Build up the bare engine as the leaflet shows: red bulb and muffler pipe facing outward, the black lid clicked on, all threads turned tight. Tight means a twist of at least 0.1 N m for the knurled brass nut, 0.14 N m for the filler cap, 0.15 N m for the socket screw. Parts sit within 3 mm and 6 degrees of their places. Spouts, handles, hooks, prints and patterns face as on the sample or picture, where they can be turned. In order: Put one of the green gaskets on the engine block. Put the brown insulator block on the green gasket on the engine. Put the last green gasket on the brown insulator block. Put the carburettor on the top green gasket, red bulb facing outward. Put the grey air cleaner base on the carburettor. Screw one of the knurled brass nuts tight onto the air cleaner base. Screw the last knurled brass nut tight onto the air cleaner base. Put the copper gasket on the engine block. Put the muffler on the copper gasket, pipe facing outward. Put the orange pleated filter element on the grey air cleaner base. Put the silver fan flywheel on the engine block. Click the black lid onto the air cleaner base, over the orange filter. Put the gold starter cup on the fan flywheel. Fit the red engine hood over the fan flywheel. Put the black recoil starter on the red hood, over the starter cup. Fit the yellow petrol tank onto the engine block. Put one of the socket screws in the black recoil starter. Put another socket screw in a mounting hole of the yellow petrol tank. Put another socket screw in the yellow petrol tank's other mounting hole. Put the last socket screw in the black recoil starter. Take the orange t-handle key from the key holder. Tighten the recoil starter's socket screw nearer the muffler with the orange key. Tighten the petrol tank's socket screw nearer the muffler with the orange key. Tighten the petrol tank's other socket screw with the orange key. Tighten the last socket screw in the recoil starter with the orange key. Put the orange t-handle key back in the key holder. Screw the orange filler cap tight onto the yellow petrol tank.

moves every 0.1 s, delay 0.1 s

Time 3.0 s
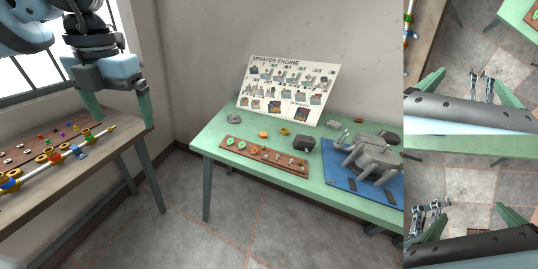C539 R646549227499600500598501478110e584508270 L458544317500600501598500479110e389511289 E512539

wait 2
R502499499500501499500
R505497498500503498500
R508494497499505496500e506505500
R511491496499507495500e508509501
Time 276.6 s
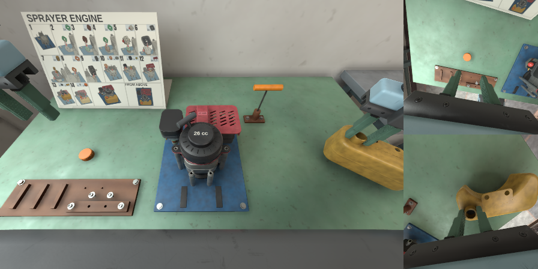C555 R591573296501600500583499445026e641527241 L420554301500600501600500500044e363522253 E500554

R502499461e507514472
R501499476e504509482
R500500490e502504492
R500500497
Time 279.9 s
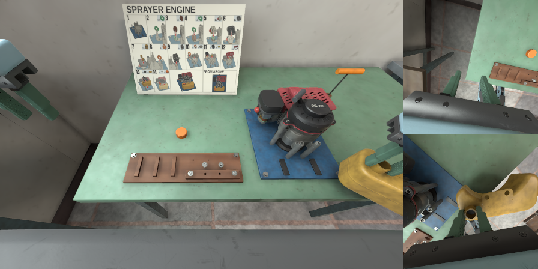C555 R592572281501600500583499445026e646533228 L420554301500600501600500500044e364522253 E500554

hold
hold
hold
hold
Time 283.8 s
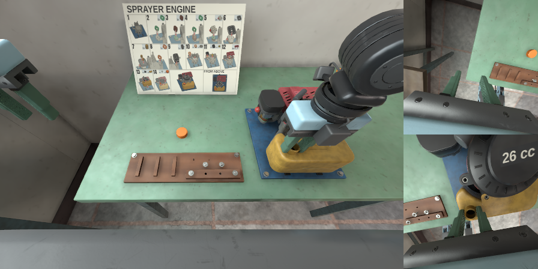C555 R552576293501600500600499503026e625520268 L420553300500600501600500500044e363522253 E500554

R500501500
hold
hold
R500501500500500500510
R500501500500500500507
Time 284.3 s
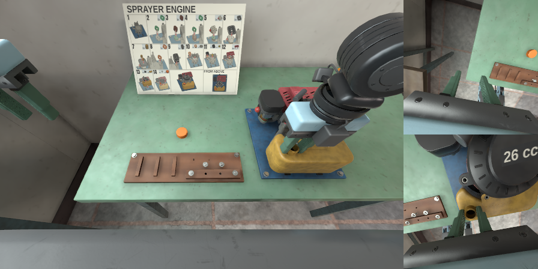C555 R552577293501600500600499503026e625521268 L420553300500600501600500500044e363522253 E500554

hold
hold
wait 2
R498488499
R494478499500502500500
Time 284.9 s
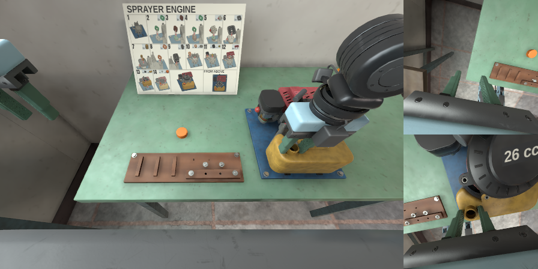C555 R552577293501600500600499503033e625521268 L420553300500600501600500500044e363522253 E500554

R476482497500506500500e481482514
R458492494499511500500
R449504493499513500500
R448513493500513500486
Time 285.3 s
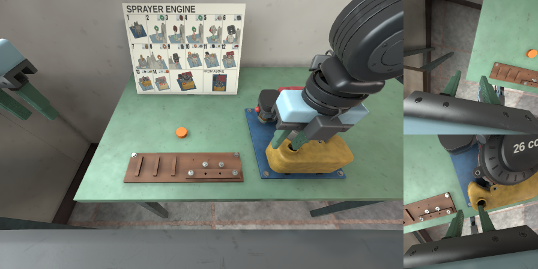C555 R542570291501600500600499494033e617514275 L420553300499600501600501500044e363522253 E500554

R449518492500513500500e452494530
R449519492500513501500e450495526
R449519493500513501500
R450519493500512500500
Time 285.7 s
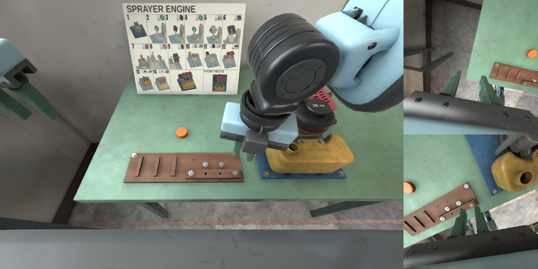C555 R520577288502600500597498475019e596511288 L420553300500600501600500500044e363522253 E500554

R450519493500512500500
R452518493501512501500
R464514495501509501500
R478508497500506501500
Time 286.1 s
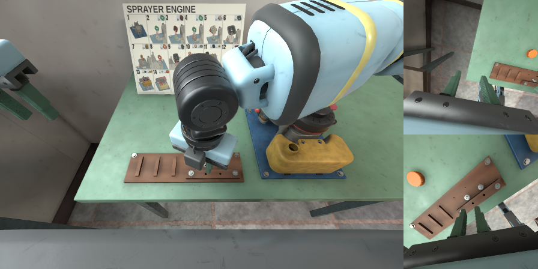C555 R498585284502600500590498457019e573514295 L420553300500600501600500500044e363522253 E500554

R490503499
hold
hold
hold
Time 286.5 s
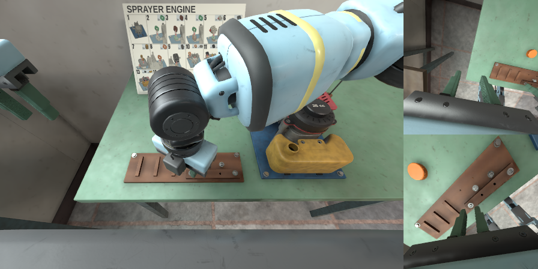C555 R492587284501600500588499452019e566515296 L420553300500600501600500500044e363522253 E500554

hold
R501508500e499500500
R501515500
R500514500
R500509500500499500500
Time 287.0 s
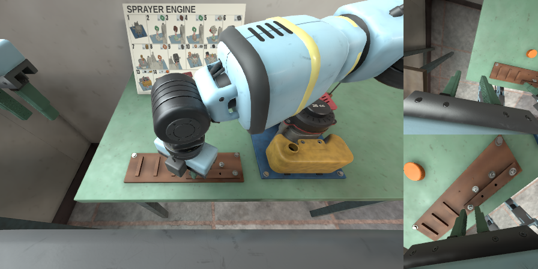C555 R492590284501600500588499453019e566516297 L420553300500600501600500500044e363522253 E500554

hold
hold
R500500500500500500493
hold
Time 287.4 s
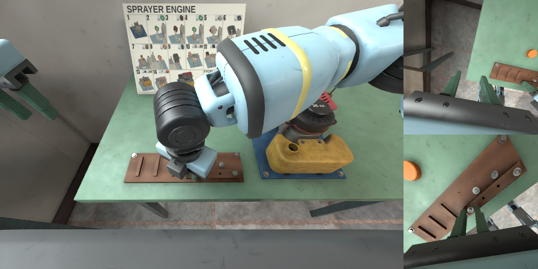C555 R492593283501600500588499453019e566517297 L420553300500600501600500500044e363522253 E500554

R500500500500500500495
hold
R500500500500500500497
hold
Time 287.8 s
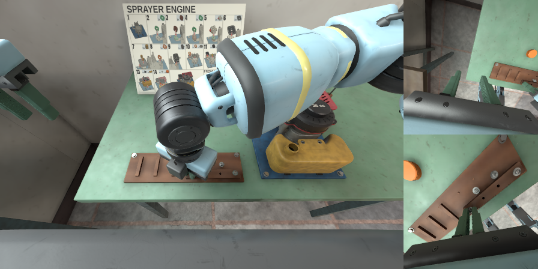C555 R492593283501600500588499453008e566517297 L420553300500600501600500500044e363522253 E500554

hold
hold
R501490500500501500500
R505479502500502500500
R518474507500507500500
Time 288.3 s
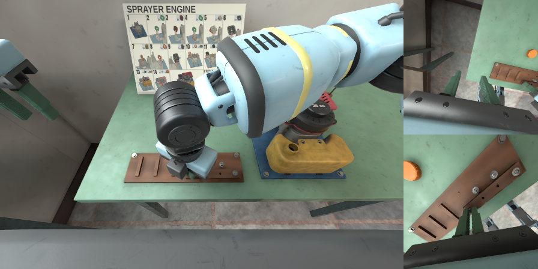C555 R493591283501600499588499453007e566516297 L420553300500600501600500500044e363522253 E500554

R531475513500512500500
R538476516500516500500
R541478517500517500500e543486485
R541479518500516500500
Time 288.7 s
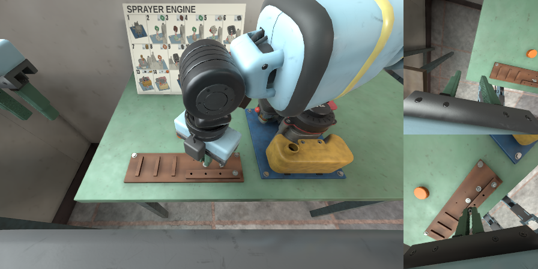C555 R504580288501600500579499439007e580511293 L420553300500600501600500500044e363522253 E500554

R541480517500516499500
R541480517500517499500
R541480518500517500500
R541480518500516500500
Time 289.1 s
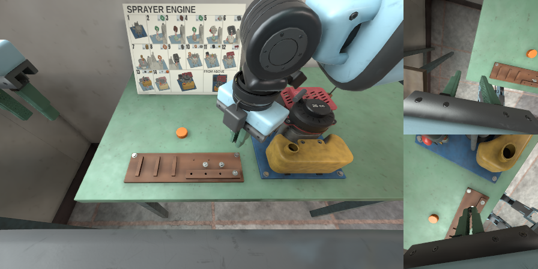C555 R522571296501600500561499421007e598508285 L420554300500600501600500500044e363522253 E500554

R541479517500516500500e529496478
R541479517500517499500e526495478
R540482517500517499500e524499480
R536493516500515499500e521504484
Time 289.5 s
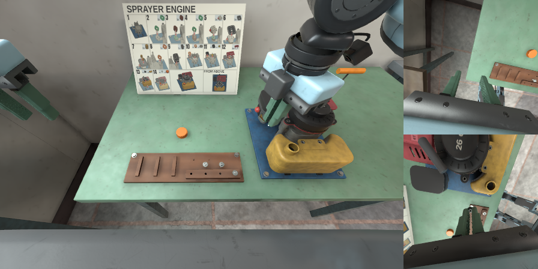C555 R540562304501600500540499408007e612506276 L420553300500600501600500500044e363522253 E500554

R530505513500512500500e515507489
R518512508500507500500
R506514503
R500509500
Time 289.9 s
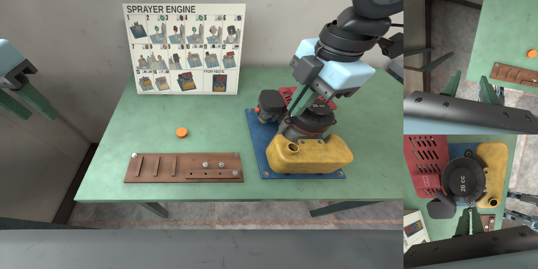C555 R552563310501600499523499403007e619509271 L420553300500600501600500500044e363522253 E500554

hold
R500501500
hold
hold
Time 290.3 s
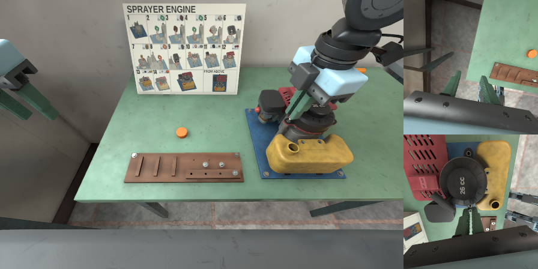C555 R552565310501600499523499403007e619510271 L420553300500600501600500500044e363522253 E500554

R499502500
R499504500
R500505500
R500504500
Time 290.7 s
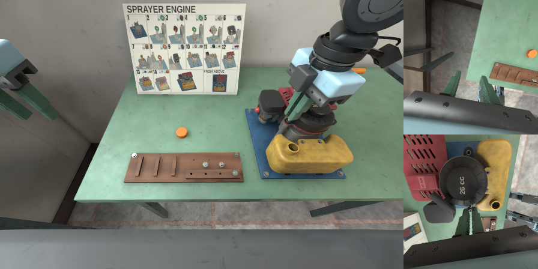C555 R552566310501600499523499403007e619511271 L420553300500600501600500500044e363522253 E500554

R500504500
R500505500
R500505500
R501504500
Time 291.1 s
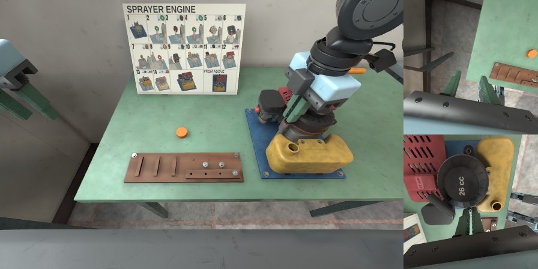C555 R552568310501600499523499403007e619511271 L420553300500600501600500500044e363522253 E500554

R500503500
R500500500
hold
hold
hold
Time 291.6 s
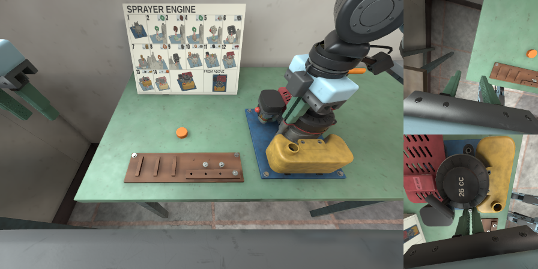C555 R552569310501600499523499403007e619512272 L420553300500600501600500500044e363522253 E500554

hold
hold
R500500500500500500507
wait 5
R500489500
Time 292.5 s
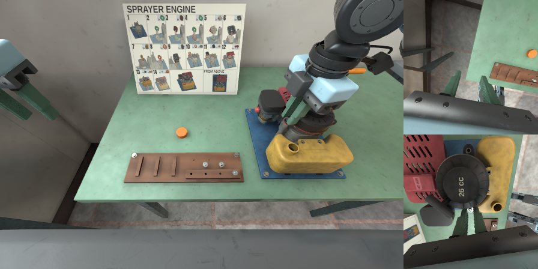C555 R552569310501600500523499403014e619512272 L420553300500600501600500500044e363522253 E500554

R497480499500498500500
R485486494500493500500
R472499489500487500500
R465511487500483499500
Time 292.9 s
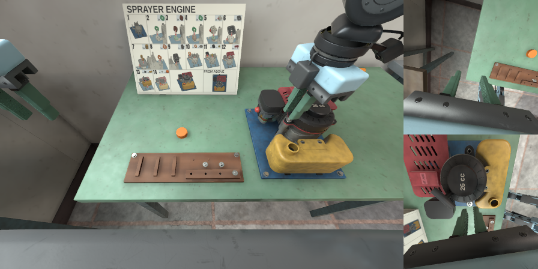C555 R550563309501600500527499404014e617510272 L420553300500600501600500500044e363522253 E500554

R463517486500482500500e476499519
R463520486500483500500e475500519
R463520486500483500505e473503520
R463520486499482500500e472504520
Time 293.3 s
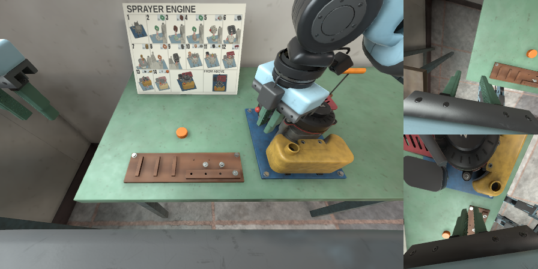C555 R534570302502600500551499414014e607509280 L420553300500600501600500500044e363522253 E500554

R463521486499482500500
R463521486500483501500
R463520486500483501500
R463520486500482500500
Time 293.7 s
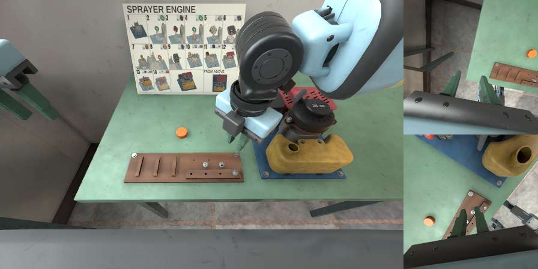C555 R518579296502600499572498431019e594512289 L420554300500600501600500500044e363522253 E500554

R465519487500483500500
R474514490500488501500e473505508
R484508493500493501500
R493504497500496500500
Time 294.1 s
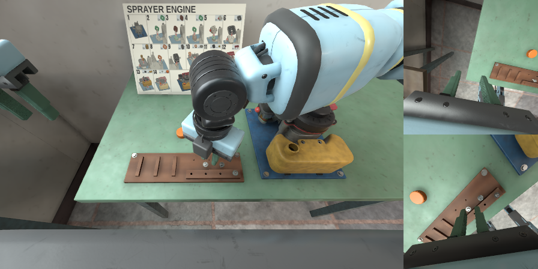C555 R504587290502600499586498450019e579516295 L420554300500600501600500500044e363522253 E500554

hold
hold
hold
R500507500
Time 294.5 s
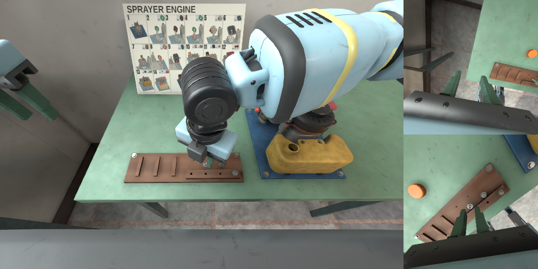C555 R502588290502600499588498453019e577516295 L420554300500600501600500500044e363522253 E500554

R500514501500501501500
R500513501
R500507500
R500503499
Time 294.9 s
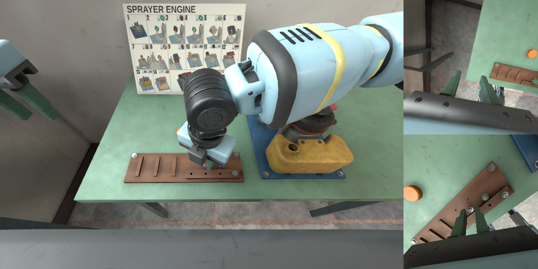C555 R502592290501600499588499452019e577519296 L420554300500600501600500500044e363522253 E500554

R500501500
hold
R500500500500500500493
hold
hold
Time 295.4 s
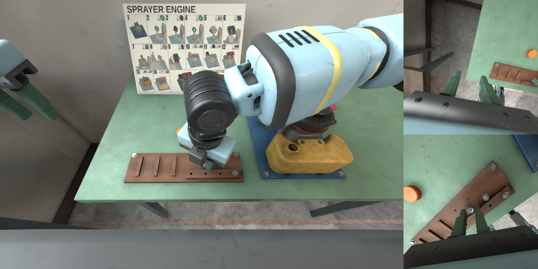C555 R502593290501600499588499452017e577519296 L420554300500600501600500500044e363522253 E500554

R500500500500500500496
hold
R500500500500500500497
hold
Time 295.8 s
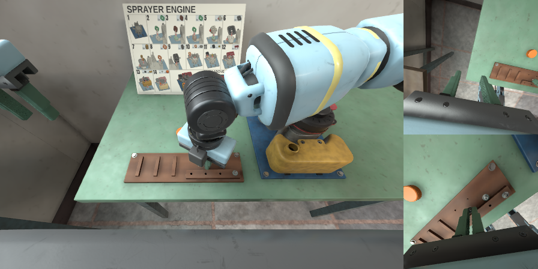C555 R502593290501600499588499452008e577519296 L420554300500600501600500500044e363522253 E500554

hold
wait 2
R501489500
R506478501500499500500
R522472503500498500500
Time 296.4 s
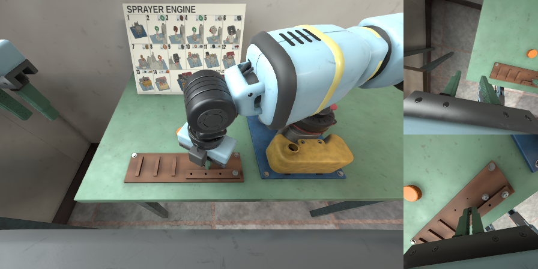C555 R502591290501600499588499452007e577518296 L420554300500600501600500500044e363522253 E500554

R539473505500497500500
R548475506500496500500e549489480
R550476506500496500500e549491476
R550477506500496499500e549494473
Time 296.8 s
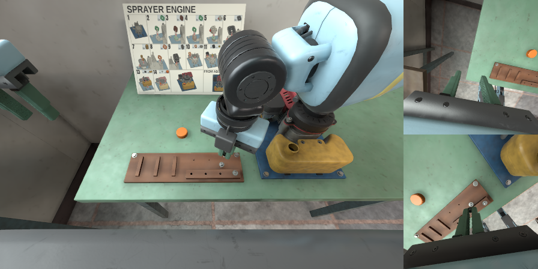C555 R516579292501600500590499456007e593513290 L420554301500600501600500500044e363522253 E500554

R550478506500496499500
R549477506500496500500
R549477507500496500500
R550479507500496499500
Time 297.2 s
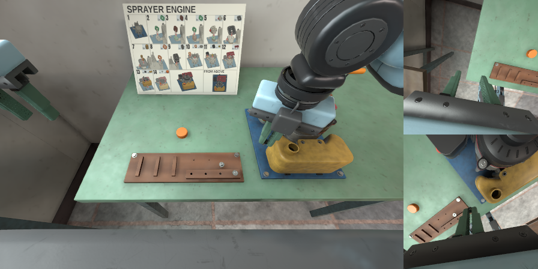C555 R538569295500600500592499461007e614512277 L420554300500600501600500500044e363522253 E500554

R549483506499496499500e531505468
R540501505500497499500
R528520504500498499500
R514525503
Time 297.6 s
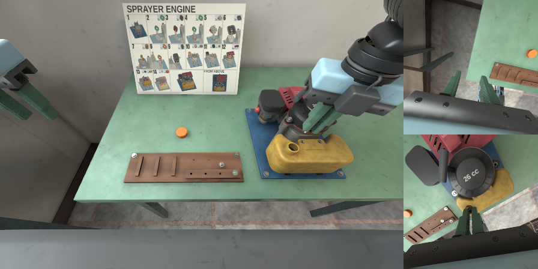C555 R558563297501600500594499467007e627516264 L420553300500600501600500500044e363522253 E500554

R504520501
R500511500
hold
hold
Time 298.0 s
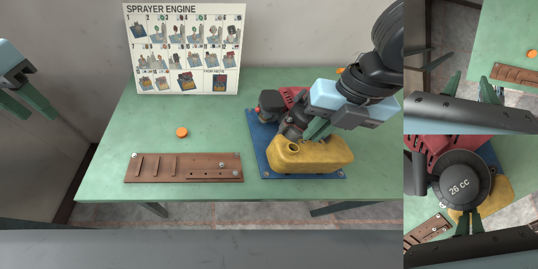C555 R562572298501600499595499468007e630520262 L420553300500600501600500500044e363522253 E500554

hold
R500501500
R500503500
R500505500
R500505501
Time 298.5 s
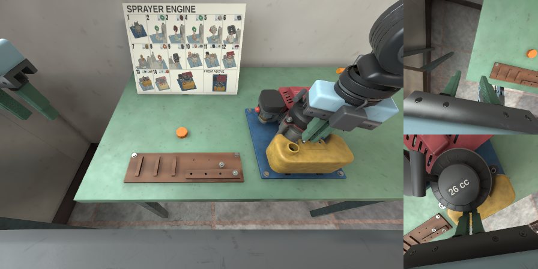C555 R562573298501600500595499468007e630521262 L420553300500600501600500500044e363522253 E500554

R500505500
R500505500
R500505500
R500504500
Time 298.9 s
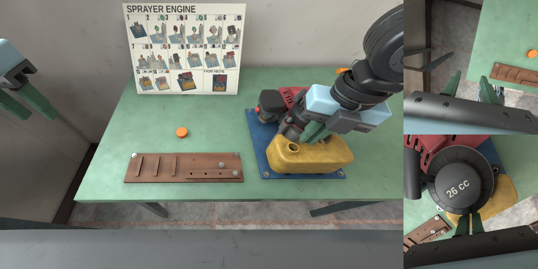C555 R562575298501600499595499468007e630522262 L420553300500600501600500500044e363522253 E500554

R500503500
R500502500
R500500500
hold
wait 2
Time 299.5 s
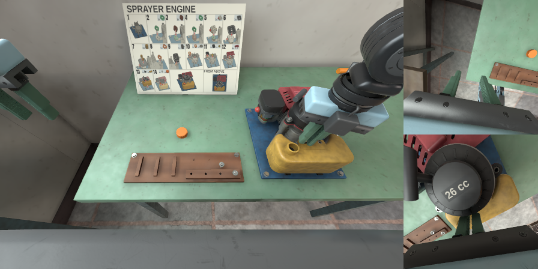C555 R562576298501600499595499468007e630522263 L420553300500600501600500500044e363522253 E500554

hold
hold
R500500500500500500507
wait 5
R500487500
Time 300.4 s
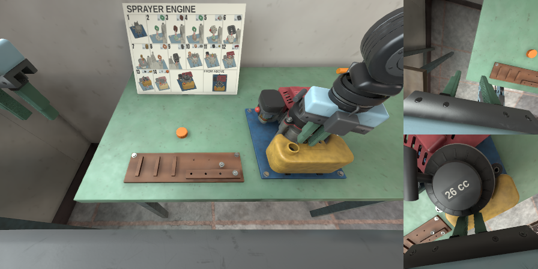C555 R562576298501600499595499468014e630522263 L420553300500600501600500500044e363522253 E500554

R498474499500499500500
R489469496500493500500
R477474492500485500500
R463494488500477500500
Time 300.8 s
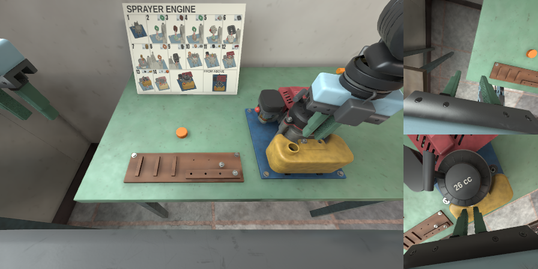C555 R560567297501600500596499472014e629519263 L420553300500600501600500500044e363522253 E500554

R453516485500471500500e472494530
R450530484500470500500
R452534484500470500505
R454537484500471500500
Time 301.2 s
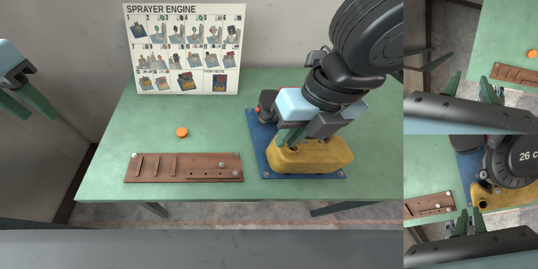C555 R542571291502600500599498511014e617516276 L420553300500600501600500500044e363522253 E500554

R458536485500473501500
R468528489500480501500e469510521
R481517494500488500500
R491507497500495500500
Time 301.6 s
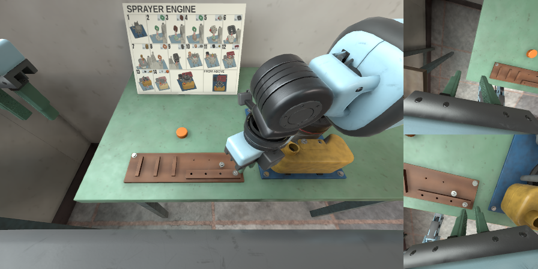C555 R524585285501600500588499548019e601521288 L420553300500600501600500500044e363521253 E500554

hold
hold
hold
hold
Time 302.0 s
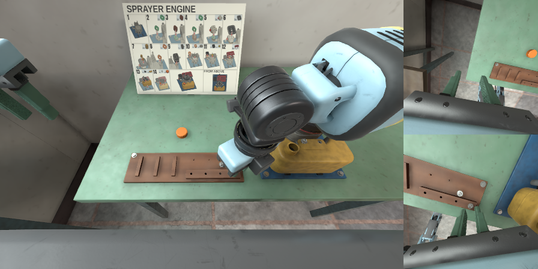C555 R522587284501600500585499552019e598522290 L420553300500600501600500500044e363521253 E500554

R500508501
R500515501
R500513500
R500508500500499501500
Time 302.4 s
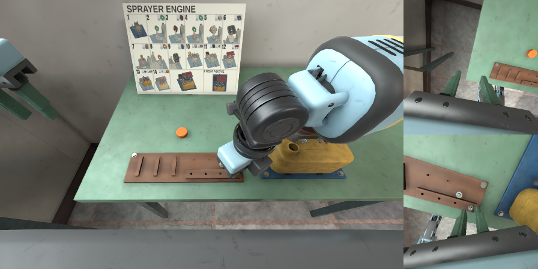C555 R522590284501600500585499552019e598524291 L420553300500600501600500500044e363522253 E500554

hold
R500501500500500500500
hold
R500500500500500500493
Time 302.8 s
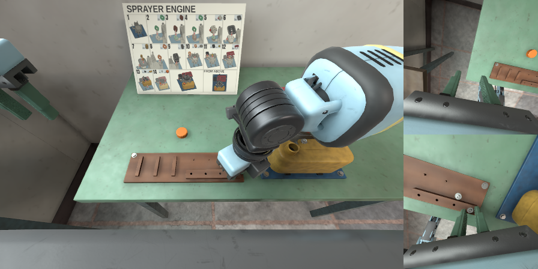C555 R522592284500600500585500553019e598525291 L420553300500600501600500500044e363522253 E500554

hold
R500500500500500500495
hold
R500500500500500500497
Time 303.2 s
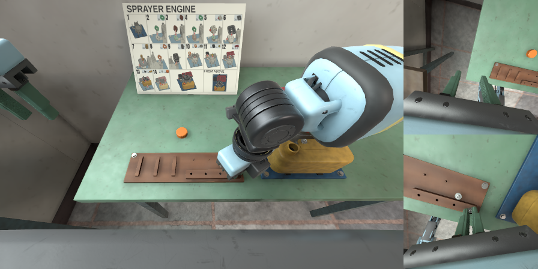C555 R522592284501600500585500553008e598525291 L420553300500600501600500500044e363522253 E500554

hold
hold
hold
R500488500
R503476501
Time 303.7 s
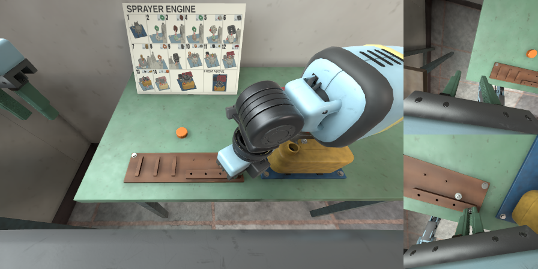C555 R522592284500600500585500553007e598525291 L420553300500600501600500500044e363522253 E500554

R515467504500502500500
R528462507500503500500
R537462509500503500500e536485473
R541465510500504500500e537487469
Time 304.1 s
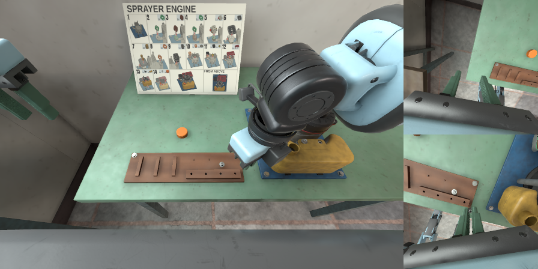C555 R528579286501600500586500551007e605519285 L420553300500600501600500500044e363522253 E500554

R542467511500504500500e535492468
R543470512499504500500e531496469
R546475513499504499500
R549480514500505499500
